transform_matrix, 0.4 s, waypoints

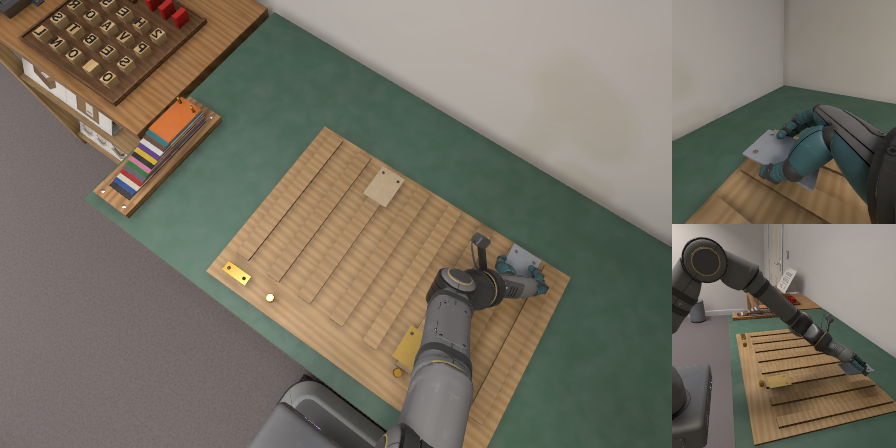R 626 -40 938, 72 3 -70, 14 -99 10, 47, tips 13 7 104, 17 60 105, 3 73 105. Base. Camera 247 151 1702, 30 17 -94, 58 -82 4
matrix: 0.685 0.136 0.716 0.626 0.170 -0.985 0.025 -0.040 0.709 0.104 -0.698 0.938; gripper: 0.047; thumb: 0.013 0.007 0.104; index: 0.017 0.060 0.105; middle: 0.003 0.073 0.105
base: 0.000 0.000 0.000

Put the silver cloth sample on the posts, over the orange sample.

matrix: 0.716 0.132 0.685 0.571 0.168 -0.986 0.015 0.118 0.677 0.104 -0.728 0.950; gripper: 0.032; thumb: 0.011 0.014 0.104; index: 0.018 0.061 0.105; middle: 0.003 0.066 0.105
